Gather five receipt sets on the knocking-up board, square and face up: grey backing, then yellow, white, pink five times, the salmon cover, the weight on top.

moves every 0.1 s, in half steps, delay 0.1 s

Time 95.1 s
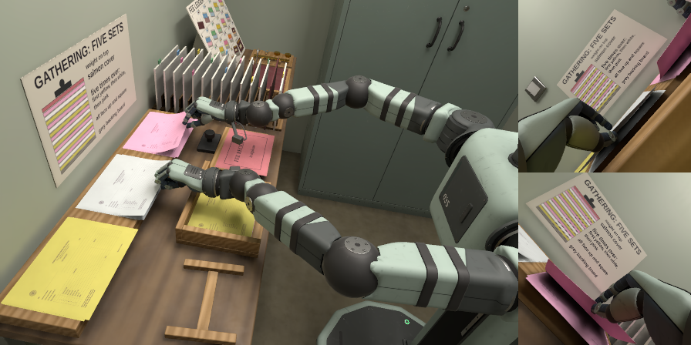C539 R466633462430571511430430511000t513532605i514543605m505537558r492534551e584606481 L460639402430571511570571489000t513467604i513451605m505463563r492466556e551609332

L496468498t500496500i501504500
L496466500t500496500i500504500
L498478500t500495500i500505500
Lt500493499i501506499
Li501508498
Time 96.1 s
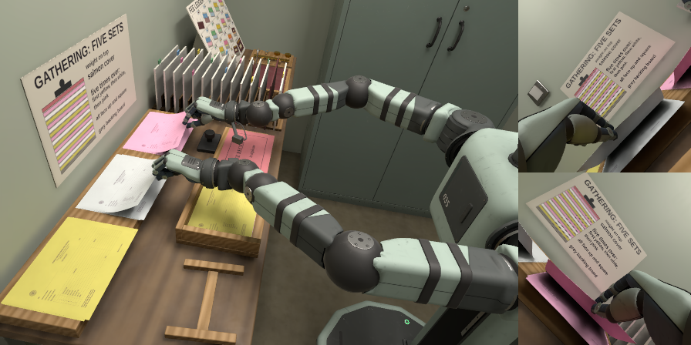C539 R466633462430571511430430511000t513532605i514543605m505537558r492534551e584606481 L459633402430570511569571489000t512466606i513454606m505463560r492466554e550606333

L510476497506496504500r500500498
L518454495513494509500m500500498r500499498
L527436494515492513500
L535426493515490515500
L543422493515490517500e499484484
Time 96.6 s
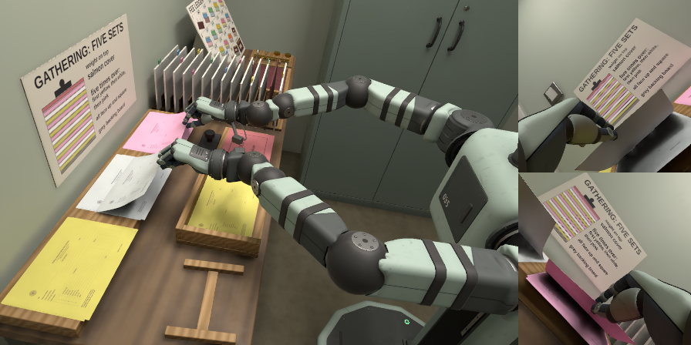C539 R466633462430571511430430510000t513532605i514543605m505537558r492534551e584606481 L464620401423563514563578500000t512466606i514454606m505463558r492465551e550602329

L549422492515490517500e501480482
L559428490511492515500
L569434491507492513500
L579448492505494510500
L585462492504494506500
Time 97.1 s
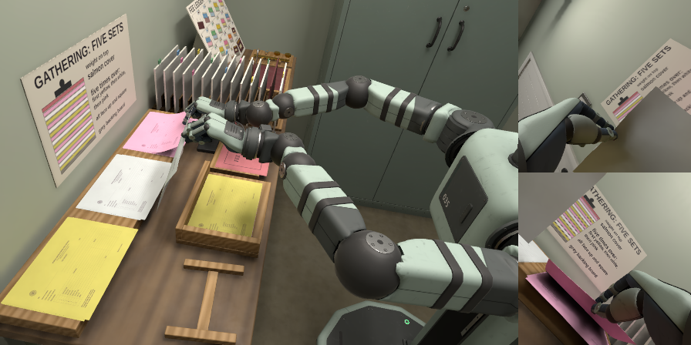C539 R466633462430571511430430511000t513532605i514543605m505537558r492534551e584606481 L478603400415551513553584511000t512466606i514454606m505463557r492465551e551596324

L587480494
L581500494500496500500
L565526495
L542550495500498498500
L523570490
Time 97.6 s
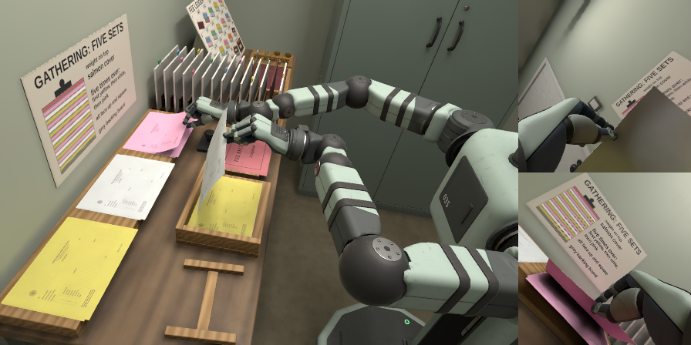C539 R466633462430571511430430511000t513532605i514543605m505537558r492534551e584606481 L498603399414550511551585514000t512466606i514454606m505463557r492465551e551595321

L515578481
L534576476498500496500
L552570478499500492500
L553572482501502490500
L545574487499502488500
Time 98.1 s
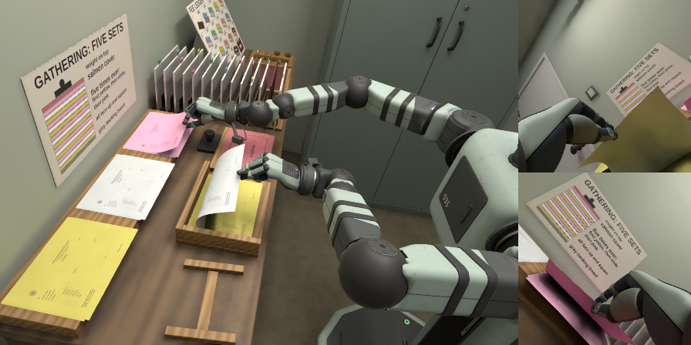C539 R466633462430571511430430510000t513532605i514543605m505537558r492534551e584606481 L509625394417554512555582513000t512466606i514454606m505463557r492465551e551597320

L535574493495504488500
L524570496493506487500
L514552497491506489500
L508534499489508489500
L500512500485510487500t500493498i501506498m500500501r500500501
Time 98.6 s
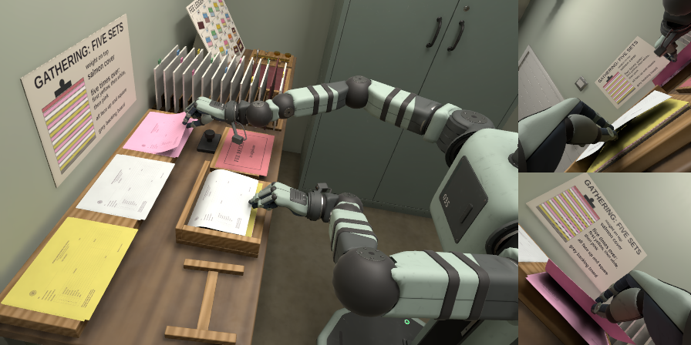C539 R466633462430571511430430511000t513532605i514543605m505537558r492534551e584606481 L514641393423563512563577506000t512466606i514454606m505463557r492465551e550601321

L494496500483512481500t500495498m500500503r500501503
L494490500484512477500t500500498i500500499m500500505r500501504
R502494496500500502500 L498492498488508477500t500503498i499495499
R510474497502500506500 L506496496493504485500t500507498i499490499r500500502
R518452497501500508500 L516496495496502494500t500508498i499489498
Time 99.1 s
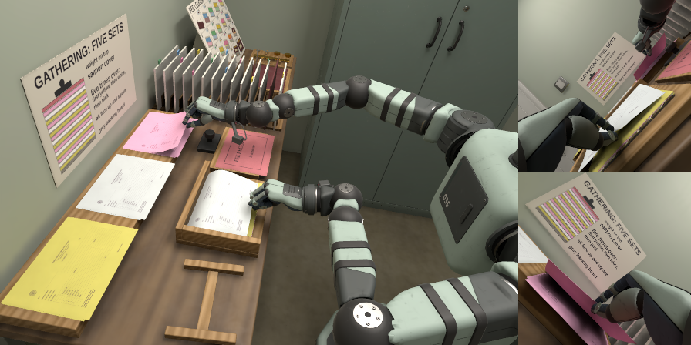C539 R466632461430570511430429510000t513532605i514543605m505537558r492534551e584606481 L514641393437578509577563490000t512468605i514455606m505463562r492466555e553618311

R529434494503500512500 L520492495500500498500t500505500i499494500
R535424487503500514500e522486522 L519488493
R540422477503500514500 L507472486502500506500t500504501i500497501
R545424465503500514500 L492456475501500512500t500506500i500494500
R548432449501500512500 L473452460501500514500
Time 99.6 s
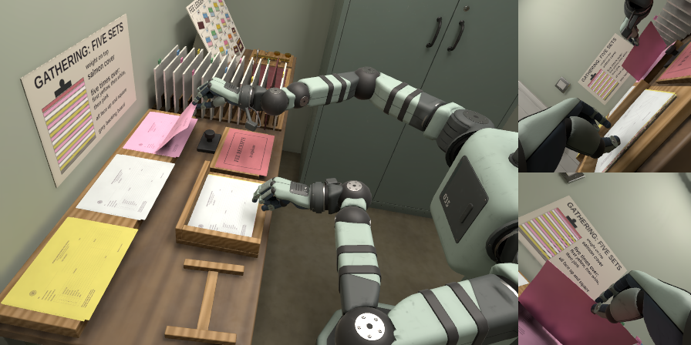C539 R476611457421560512440420509000t513532605i514543605m505537558r492534551e591600487 L516635390435576509575565490011t512477604i513444605m505463563r492466555e554619308

R549444435501498510500 L456456445503500514500
R548456425501498508500 L443464436503500514500
R544466419501500508500e489494489 L435472433501500512500
R540476415502500506500 L427480432501500508500
R538484415502500504500 L427488434502502506500
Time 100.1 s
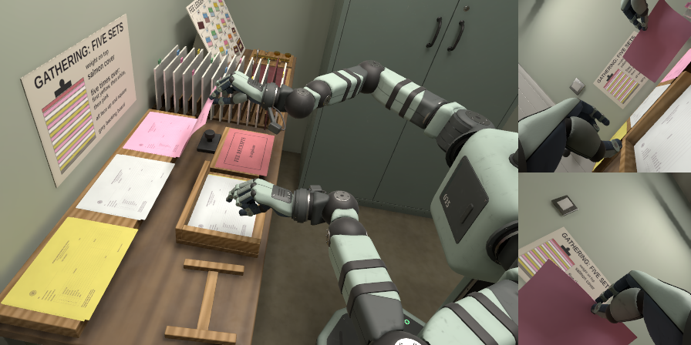C539 R486601439417554512446416508000t513532605i514543605m505537558r492534551e591597487 L502627376428568510568573491016t512481604i513440605m505463563r492466555e558609295

R537486410 L423492434
R535490410500500502500 L422496436500500502500
R533496408 L420502440
R529502410 L420504444500500498500
R526506420 L418510446500500494500e500512498
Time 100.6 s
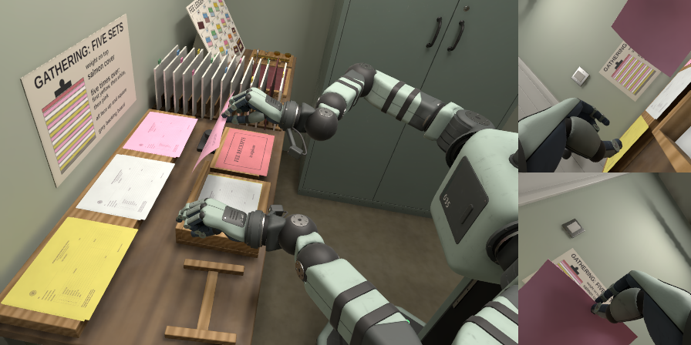C539 R495598415416553512448415507000t513532605i514543605m505537558r492534551e582596477 L480626358426567510566574491016t512481604i513440605m505463563r492466555e563603285

R523508432 L417516450499500492500
R518512451 L425520460499500490500
R512516473 L436516471499500490500
R507510490 L453514481497498488500
L469510488497498488500
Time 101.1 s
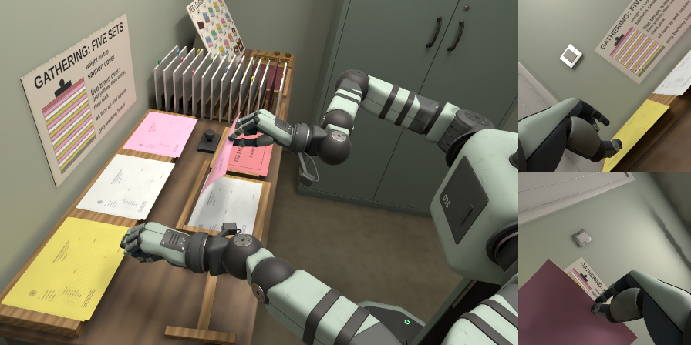C539 R499602401416553512448415507000t513532605i514543605m505537558r492534551e575596466 L460632347433573509573568490016t512481604i513440605m505463563r492466555e561604288

L484504495
L498500500500500498500
hold
hold
hold
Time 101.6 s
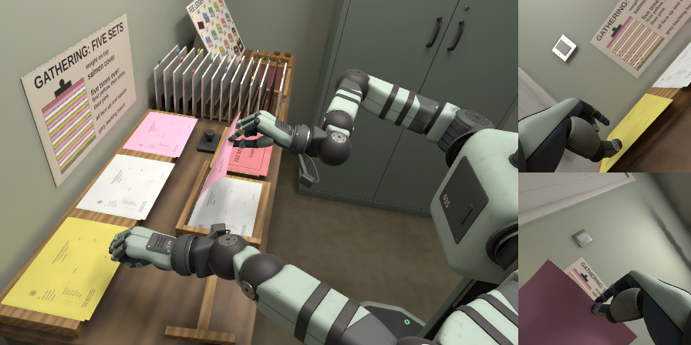C539 R499602401416553512448415507000t513532605i514543605m505537558r492534551e574596466 L457633345436577509576564490016t512481604i513440605m505463563r492466555e560604290

hold
R504500502 L502498502
R504500504 L500496504
hold
hold
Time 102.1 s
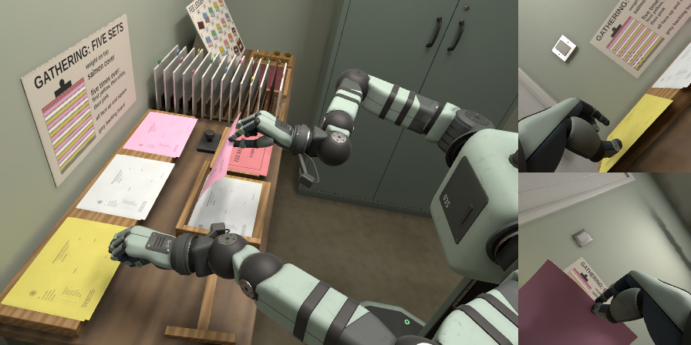C539 R500602401416553512448415507000t513532605i514543605m505537558r492534551e575596466 L456633346436577509576564490016t512481604i513440605m505463563r492466555e559604291

L504498502
hold
R502504500 L494508502498500496500
R502516500 L471530506497500486500
R502534498 L461548507498498478500
R505560488 L475548506498498478500
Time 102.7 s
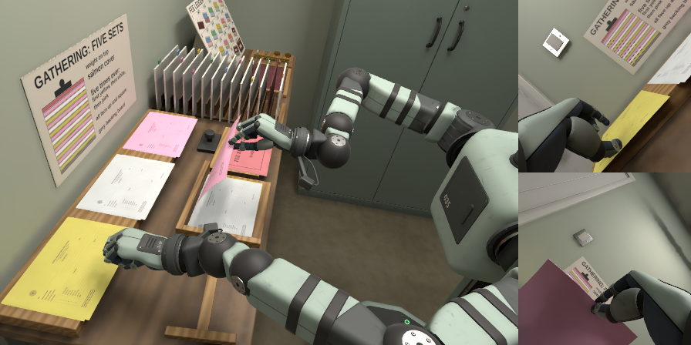C539 R500605401416553512448415507000t513532605i514543605m505537558r492534551e575595466 L452637346442581508580559490016t512481604i513440605m505463563r492466555e558604295

R517572481500500498500 L488534503497500484500
R542570479500500496500 L490516501
R557570482499500492500 L490502501
R555574488499500490500 L494496502
R543576491497500490500e490518479 L498492504
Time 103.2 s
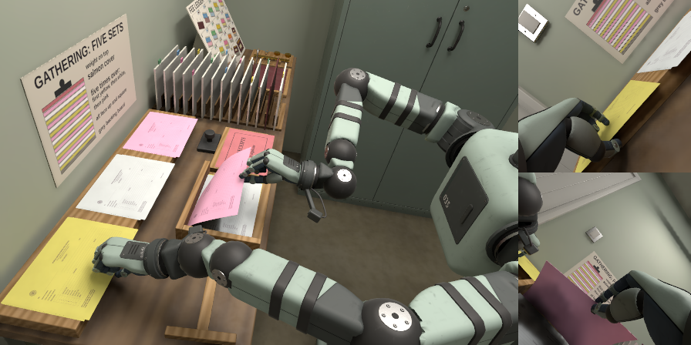C539 R508624396418556512444417507000t513532605i514543605m505537558r492534551e572593461 L448644347450586506586550489016t512481604i513440605m505463563r492466555e554605304

R531572494497502490500 L502488500
R520562497499500490500 L504484500
R512546501501500490500 L504482500e500500504
R506528500499500490500t500506498 L504482500500500502500t501498500i500501500e498506500
R498508502497500484500t500503499i500499500m500500501r500500501 L506486500501500512500e503512486
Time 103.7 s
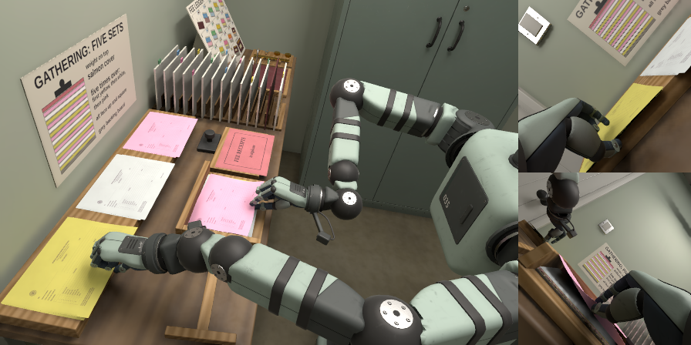C539 R514641395424564511437423509000t513532605i514543605m505537558r492534551e570599457 L448641347450586506586551489016t512481604i513440605m505463563r492466555e554604304

R494492502497500480500t500501499i499502500m500500504r500500503 L510492501503500520500t500496500i500503500m500500498r500500498e508514477
R496490502496500476500t500496500i499507500m500500505r500500504 L512496501505500520500t500499500i500501500m500500499r500500501
R500492504496500478500t500493499i499510499 L510496499503500520500t500497500i500504500m500500501r500500501
R510496505497500486500t500494500e517570509 L506498498503500518500t500497500m500500501r500500501
R522490500500500498500i499504500 L506500500503500514500i500506500
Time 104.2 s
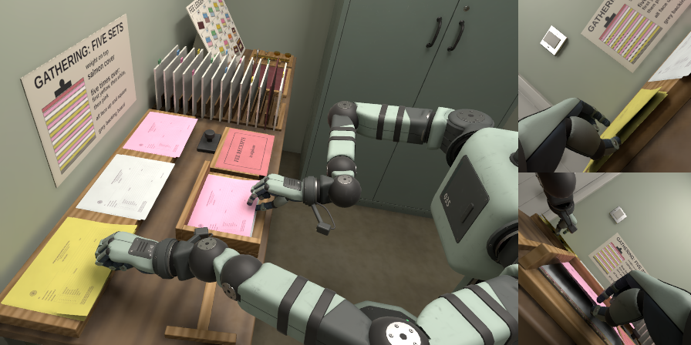C539 R514641395438578509423437511003t512528604i513550605m505537562r492534555e574618464 L449639347436576508576564490011t513477604i513443605m505463562r492466556e556607298

R532472496503500514500t500499500 L508500501501500512500t500497500i500504500
R532456496504500524500 L508502501501500510500t500497500i500504500
R520454499504500526500 L508502499502500506500i500504500
R506464500502500522500 L508502501t499497500i500504500
R502480500501500514500 Lt500497500i501504500
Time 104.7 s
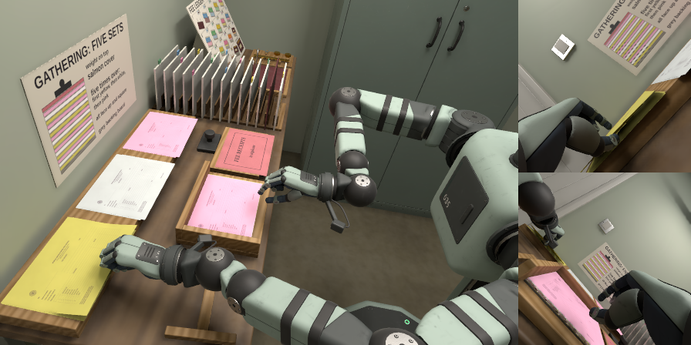C539 R519632395426567511434426509006t512526604i513553605m505537563r492534555e573608463 L450640347430571509570571491004t513473604i513450605m505463562r492466556e557610296

L502494502t500497500i501505500
L500484502t500497500
L500474502t500497501i500505500
L498466502t500497500i500505499
L496468502t500496500i501505499
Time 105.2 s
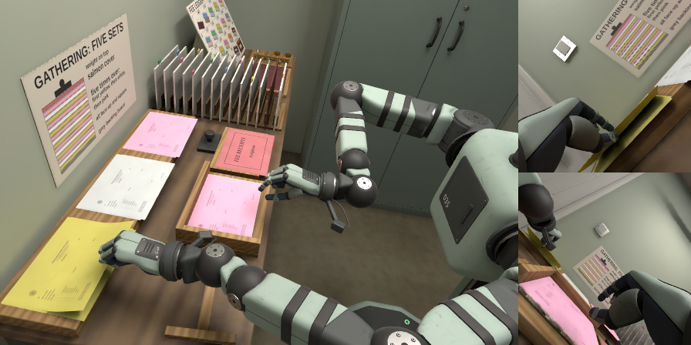C539 R519631395424564511437423509006t512526604i513553605m505537563r492534555e572603462 L450636347430571509570571491000t513469605i514456606m505463562r492466556e557609296

L498480502t500494500i501505499
hold
Lt500493499i501506498
Lt501492498i501507498r500500499
Lt501492497i501508497m500500498r500500498
Lm500500497r500500497
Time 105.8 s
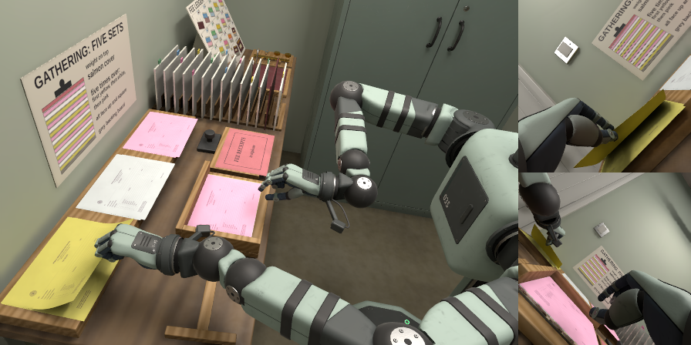C539 R519631395424564511437423509006t512526604i513553605m505537563r492534555e572603462 L449633347430571509570571491000t512467606i514455606m505463562r492466555e557607296

hold
Lm500500497r500500498
Lr500499498
hold
hold
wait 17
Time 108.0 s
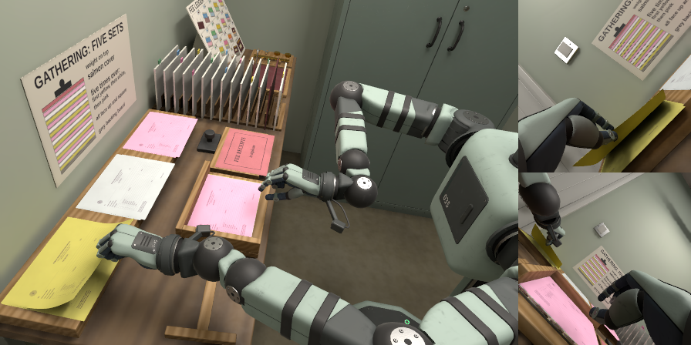C539 R519631395424564511437423509006t512526604i513553605m505537563r492534555e572603462 L449633347430571509570571491000t512467605i514456606m505463558r492465551e557607296

hold
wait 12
R494486522t500497500i500503500 L512472499506496504500
R485474545500498500500t500494500i500506500 L522446498511492509500
R475472564t500494500i500506500 L532424500515490511500
R466478576500498498500 L542416507515490511500e509486481
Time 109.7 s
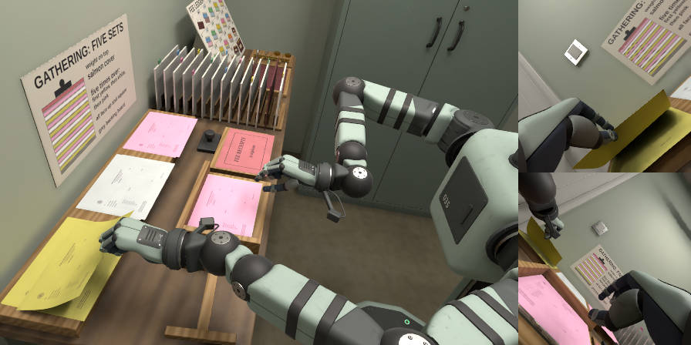C539 R517628401424564511436423509011t512522604i513556605m505537563r492534555e574602467 L452626347427567510567574498000t512467605i514456606m505463558r492465551e558605294

R456484585 L551414516513490513500e509486483
R451490589500498498500 L560422529511492513500e507484488
R447492588498500496500 L569432543509494513500e500486502
R449494587498500496500 L572446555505494510500
R447500586498500496500 L571462569504496506500
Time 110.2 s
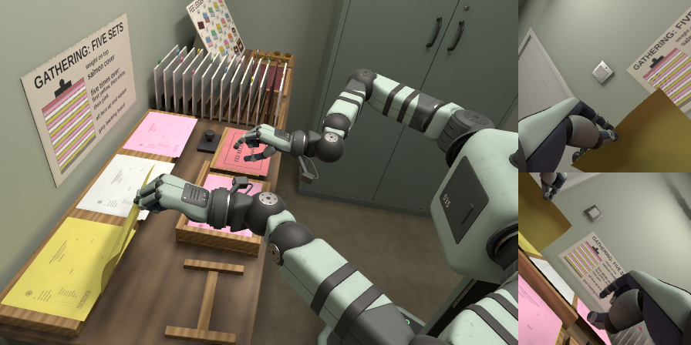C539 R504625424426567510434425508015t512520604i513559605m505537563r492534555e587602484 L467605354418557511558581512000t512467605i514456606m505463558r492465551e560601289

R444500584498498494500 L570470577502498506500
R442504582499498492500e517506515 L568478579
R442508582500500494500e509508509 L566486583500500502500
R440514578501502492500e496506500 L564494587
R439516572499500492500 L562496587502500502500
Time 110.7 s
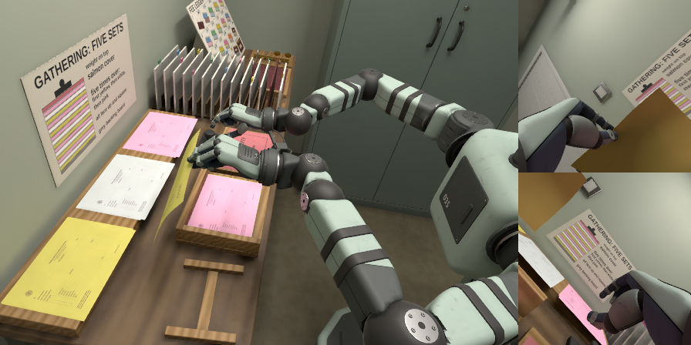C539 R488627447430571509430429508015t512520604i513559605m505537563r492534555e593604490 L485599376416553511554583513000t512467605i514456606m505463558r492465551e556599299

R441518562499500492500 L560504585
R448520552499502492500 L552512578
R461516535498502494500 L543528563
R474512522498500494500 L535544547
R487506509 L521562516
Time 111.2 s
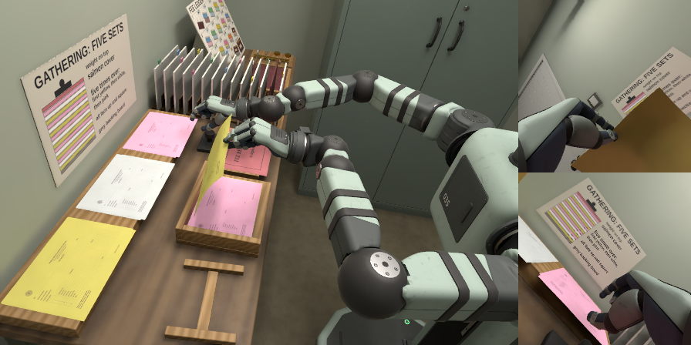C539 R474632461436576508425435510015t512520604i513559605m505537563r492534555e589604486 L498603397416553511554583514000t512467605i514456606m505463558r492465551e551598318

L517574489
L532574474500500496500
L552570476499502492500
L553570482499502492500
L545576487499502490500
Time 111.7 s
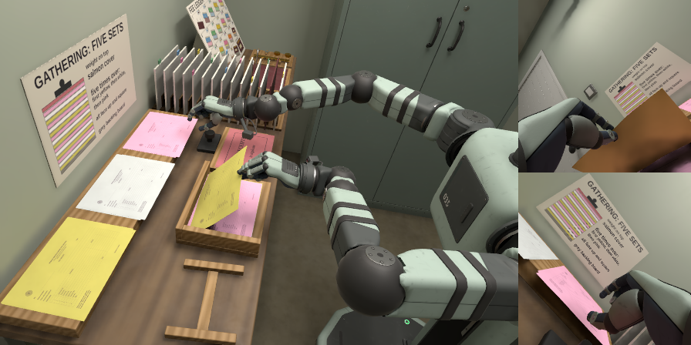C539 R472633462436577508424436510015t512520604i513559605m505537563r492534555e588604485 L507623395418555512557581513000t512467605i514456606m505463558r492465551e551598319

L535576493497504490500
L525568494493506489500
L514552497491506491500
L506534498489506491500
L498512500485510487500t501495498i501505498m500500501r500501501
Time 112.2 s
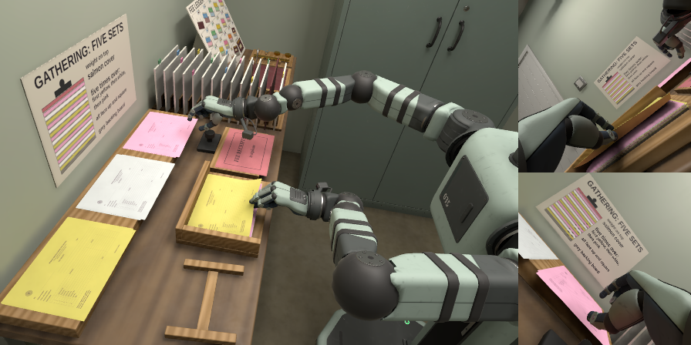C539 R472633462436577508424436510015t512520604i513559605m505537563r492534555e588604485 L514641394423563512564577505000t512467605i514456606m505463558r492465551e550603320

L494496500483512483500t500497499i500502499m500500503r500501503
L496490500486510479500t500502499i499496500m500500504r500501504
L498492500488508477500t500506500i499492500
L506496496491504483500t501508499i499490499m500500502r500500502
L517496493497502492500t500506500i499494500
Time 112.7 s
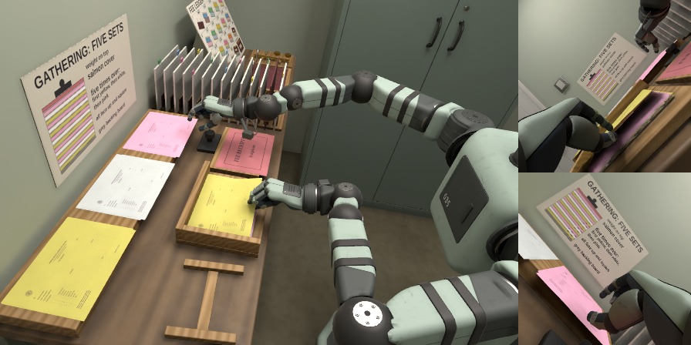C539 R472633462436577508424436510015t512520604i513559605m505537563r492534555e588604485 L514641394437577508577563490001t512470605i513451605m505463562r492466555e553618312

L520492495t500502500i500498500
L516488497500500502500t500502500i500498500
L506470498501502512500t500505500i500495500
L494452502505506520500t500507500i500494500
L468446504504506524500t500505500
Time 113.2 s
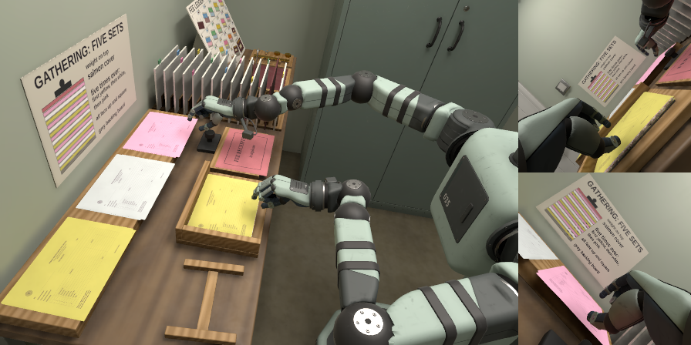C539 R472633462436577508424436510015t512520604i513559605m505537563r492534555e588604485 L517636393435575510574566489011t513477604i513444605m505463562r492466556e554620311

L441450510504506522500
L421462514503506518500
R502498498 L411476515503504512500
L403488515501502508500e498462528
L402498517e495490536
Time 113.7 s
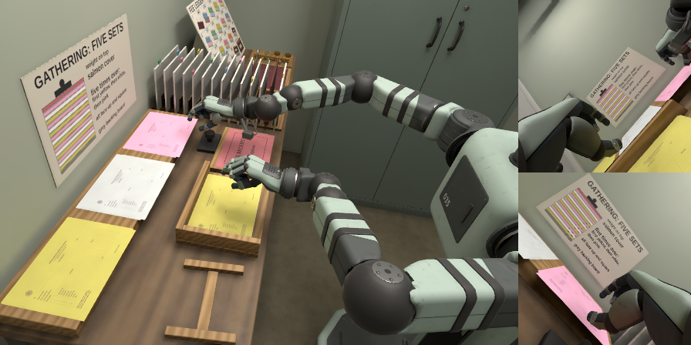C539 R472633462436577508424436510015t512520604i513559605m505537563r492534555e588604485 L496626397423563515561578488016t512481604i513441605m505463562r492466556e552598313

L402506517500500498500e493514540
L404514517501500492500
L417520514499498486500
L429522511497496482500
L445520508495494480500
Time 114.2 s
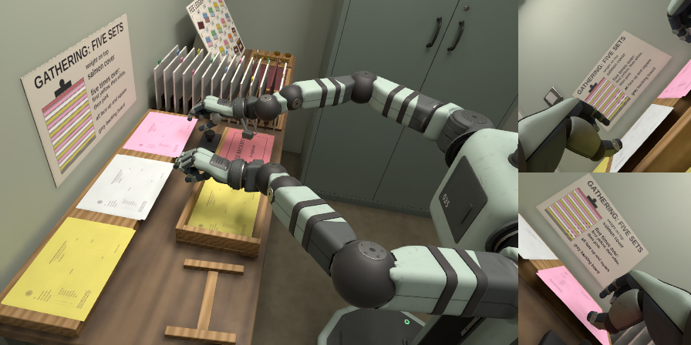C539 R472633462436577508424436510015t512520604i513559605m505537563r492534555e588604485 L471629401427568513566574488016t512481604i513441605m505463562r492466556e550601323

L466516505496494478500
L486510503497496484500
L498504498
hold
hold
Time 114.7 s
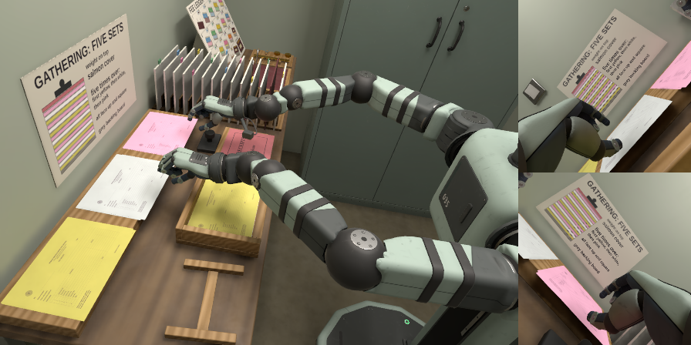C539 R472633462436577508424436510015t512520604i513559605m505537563r492534555e588604485 L464633402436577509576564489016t512481604i513441605m505463562r492466556e550604332

L502498498
hold
R502498496
R500498494
hold
hold
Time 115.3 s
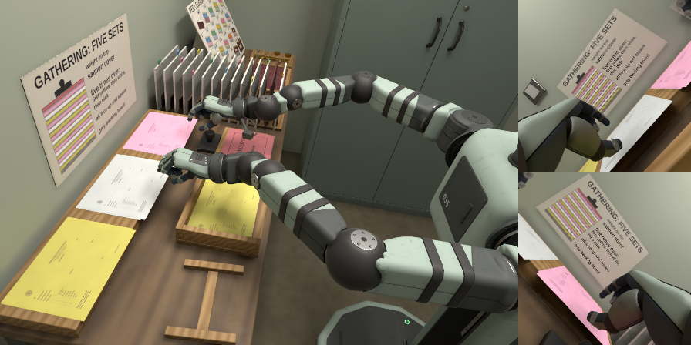C539 R472633462436577508424436510015t512520604i513559605m505537563r492534555e588604485 L464633402436577509576564489016t512481604i513441605m505463562r492466556e550604332

hold
R480522499499500488500 L480524503499498488500
R462546499498500478500 L462548505498498478500
R468552498498500476500 L470554504498500478500
R486542499497500482500 L486540501497500482500
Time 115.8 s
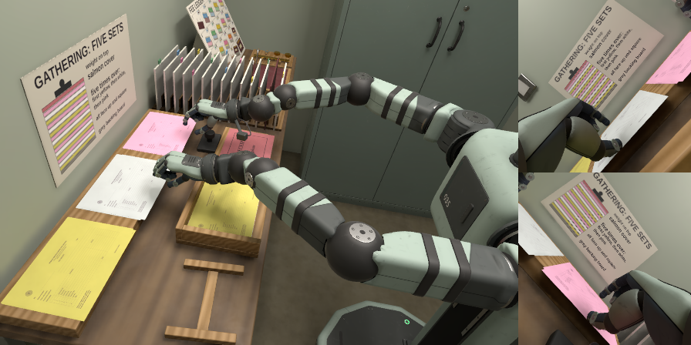C539 R468638462443582507419442510015t512520604i513559605m505537563r492534555e583604480 L460638403443582508581558489016t512481604i513441605m505463562r492466556e551606339

R490520499499500490500 L492520499499500490500
R488502501 L490502499
R492496499 L492496497500500500500
R498494498 L498494498
R502490498 L504490498
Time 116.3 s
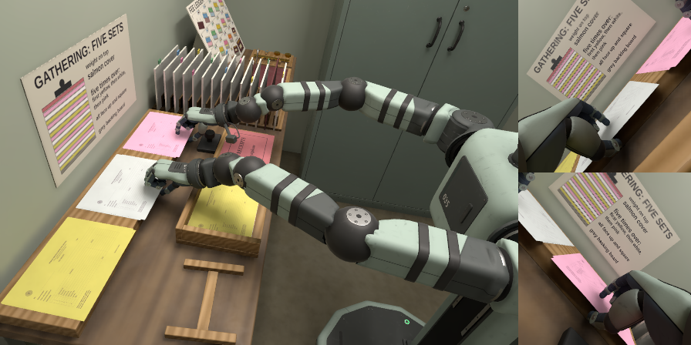C539 R464644462450587506414450511015t512520604i513559605m505537563r492534555e578605474 L456644404450587507586550488016t512481604i513441605m505463562r492466556e553607347

R504484498 L506484496
R504482498 L504482494
R504482496500500502500t500502500i500499500e498502498 L504482496t500498500i499501500
R504484496501500510500i500498500e506510506 L506486496501500510500t500497500i500501500
R508490499503500518500t500504499i500496499m500500498r500500498 L510490497503500518500t500495499i500504499m500500498r500500498
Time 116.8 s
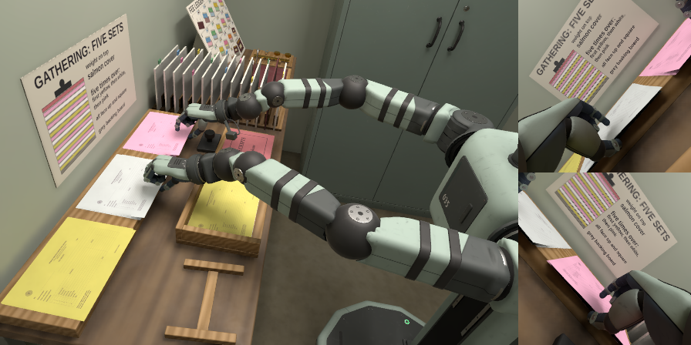C539 R464640462450586506414449511015t512520604i513559605m505537563r492534555e579604474 L456641404450586507586550488016t512480604i513441605m505463562r492466556e553606347

R508492497502500522500t500502500i500498500m500500499r500499500 L510494495504500522500t500498500i500502500m499500500r499500500
R508498497503500520500t500504500i500496500 L510498497505500520500t500496500i500503500m500500501r500500501
R506498498503500518500m500500501r500500501 L508498497503500518500i500502501m500500501r500500501e497516484
R506500498503500516500t500503500i500496500 L506500496503500516500t500497500i500504500
R506500496503500514500t500503500i500496500 L506502496503500512500t500496500i500504500
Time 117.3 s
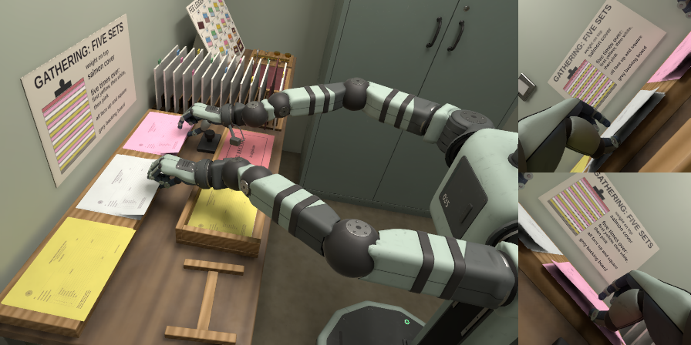C539 R465639462436576508424435510008t513525604i513554605m505537562r492533555e583607479 L457639404436576509575565490009t513475604i513444605m505464562r491466556e551608339

R506500498501500512500t500503500i500496500 L508500497501500510500i500505500
R508502497t500503500i500496500 L508500497t500496500i500505500
R508502497t500503500i501496500 L508502497t500496500i501505500
Rt500503500i501496500 L506500496502500502500t500496500i501505500
R502496498t500503500i501496500 L504496496t500496500i501505500
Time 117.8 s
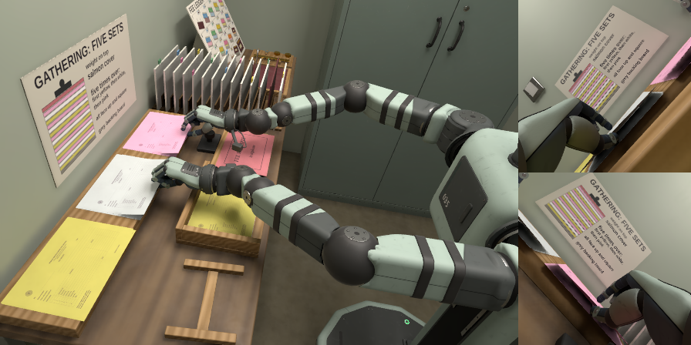C539 R466639462430571509430429509001t513529604i513549605m505537562r492534555e584610481 L458640403430571509570570490000t513470604i513451605m505464562r492466556e551609337

R500488498t500504500i500496500 L500488498500500500500t500496500i501505500
R500476498i500496500 L498478498t500496500i501505499
R498468498t500504500i500495499 L498468500t500495500i501506498
R496466498t500504500i501495499 L496466498t500494500i501506498
R496476498t500505500i501495498e496500494 L498478498i500503499
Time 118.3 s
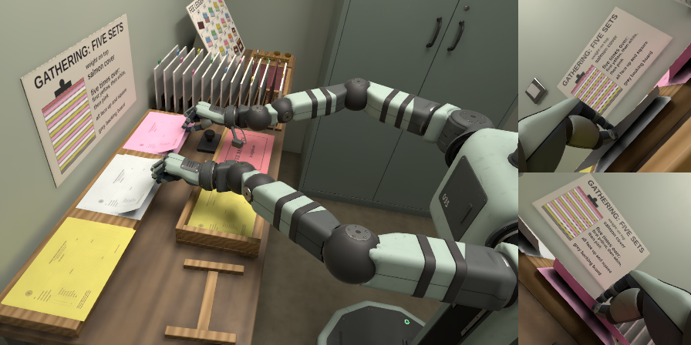C539 R466636462430571509430429509000t513532604i514544606m505537562r492534555e584608481 L458636404430571510570571490000t513467605i514455606m505464562r492466556e551607337

R500490498t500506500 L500490498t500493497i500507498m500500499r500500499
Rt500507499 Lt501491497i501509497m500500498r500500497
Rt500506498m500500499r500500499 Lt501491497m500500497
Rt501506497i501494498m500500498r500500498
Rm500500497r500500497 Lm500500498r500499498
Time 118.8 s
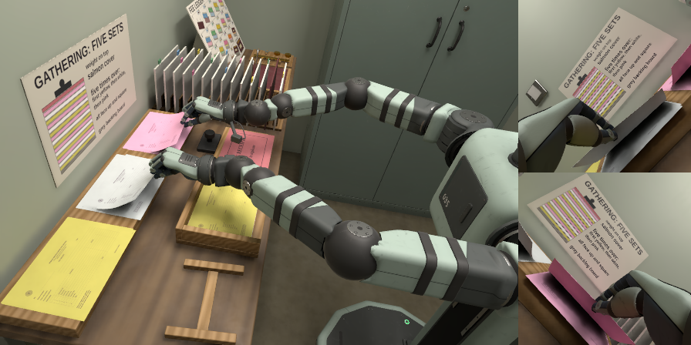C539 R465633462430571509430429509000t513534606i514544606m505537562r492534555e584607481 L457633404430571510570571490000t512466606i514456606m505463560r492466553e551606337

Rm500500497 L504498494m500500498
R502496496r500500498 L505498492
Rm500500498r500501498
hold
hold
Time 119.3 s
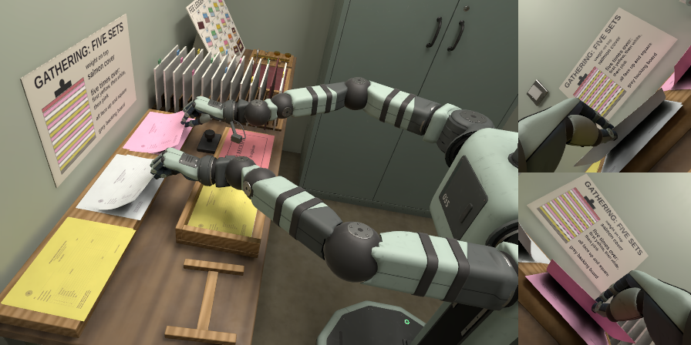C539 R465633462430571509430429509000t513534605i514543605m505537558r492534552e584607480 L457633403430571510570571490000t512466606i514455606m505463558r492465551e551606337

hold
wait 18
L510476495506498506500
L519452493513494513500
L529434492517492515500
L537426493517490517500e499484480
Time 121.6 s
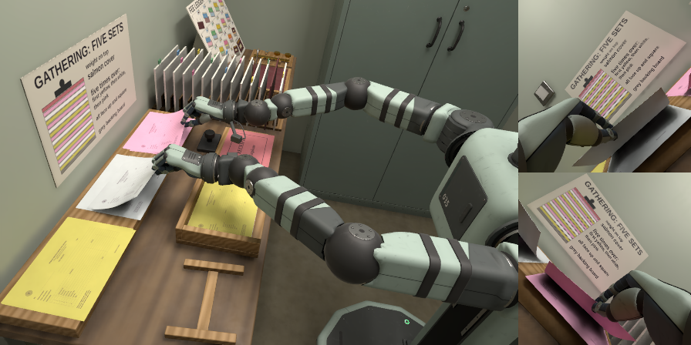C539 R465633462430571509430429509000t513534605i514543605m505537558r492535551e584607480 L459628403426567511567574495000t512466606i514455606m505463558r492465551e551604334

L543420493515490519500
L551420492513490517500
L563428491509492517500
L573436489507494515500
L581450490505496510500
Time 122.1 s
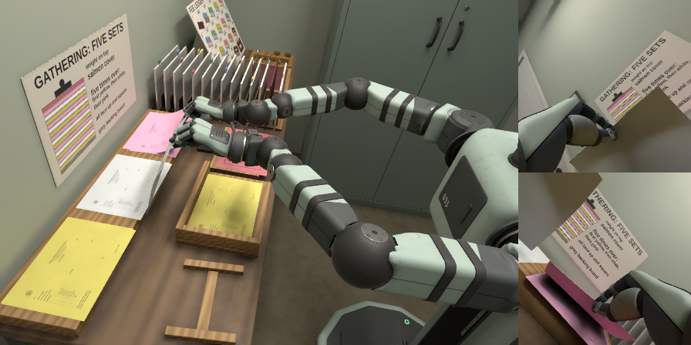C539 R465633462430571509430429509000t513534605i514543605m505537558r492535551e584607480 L471607401416552512554584510000t512466606i514455606m505463558r492465551e551596328

L585462488504496506500
L589480489
L583496492500498500500
L567524493500498498500
L547550493498498496500
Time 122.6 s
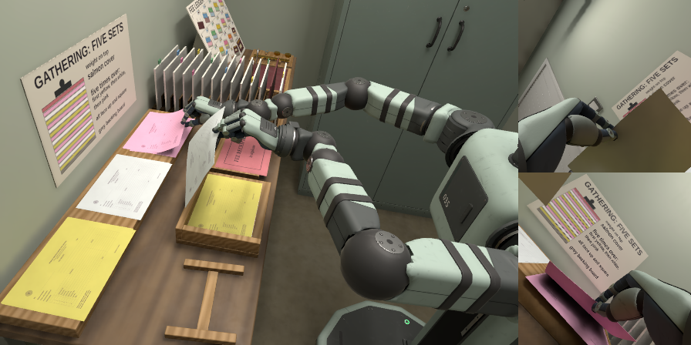C539 R465633462430571509430429509000t513534605i514543605m505537558r492535551e584607480 L494599399413547511549586514000t512466606i514455606m505463558r492465551e551593321

L527570488
L515576481500500498500
L532574478500500496500
L552572478501500492500
L553572482501502488500
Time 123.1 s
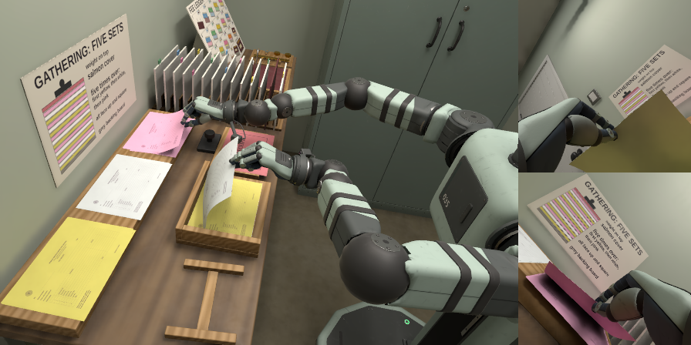C539 R465633462430571509430429509000t513534605i514543605m505537558r492535551e584607480 L503617396414550511551585514000t512466606i514455606m505463558r492465551e551594321

L545574485499502486500
L533572490495504488500
L524568496491506487500
L514552497491508487500
L508536499489508489500
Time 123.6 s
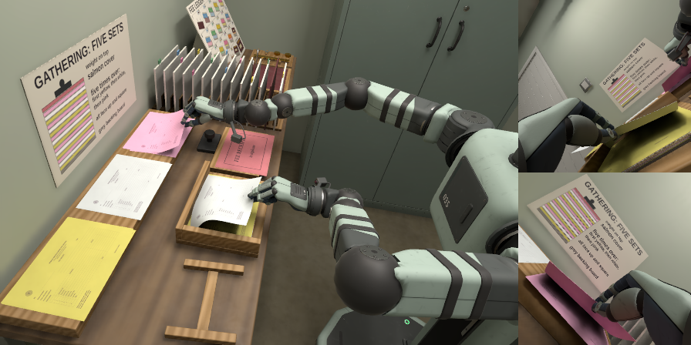C539 R465633462430571509430429509000t513534605i514543605m505537558r492535551e584607480 L514637393421560512561579509000t512466606i514455606m505463558r492465551e551601320

L500512500485510487500t500494498i500505498m500500501
L494496502483512481500t501497499i500503499m500500503r500501503
L494490502486510477500t500502499i499498499m500500504r500501504
R504494498 L498492498488508477500t501507499i499494499m500500504
R510474499502500504500 L506496494491504485500t501509499i499491499
